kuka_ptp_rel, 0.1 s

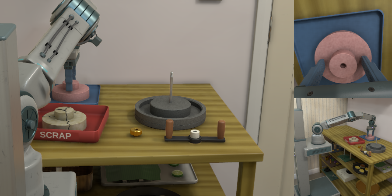R joints 25 67 47 48 -44 78 -76, 748 -91 47, 0 1 -100, -100 8 0, 74. Torso joints 492. Base. Camera -789 -176 519, 94 -10 -32, -10 -99 2

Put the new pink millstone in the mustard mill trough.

PTP_REL {A1 -0.07, A2 0.09, A3 -0.04, A4 -0.13, A5 -0.02, A6 0.04, A7 -0.03}
GRIP(33.7)
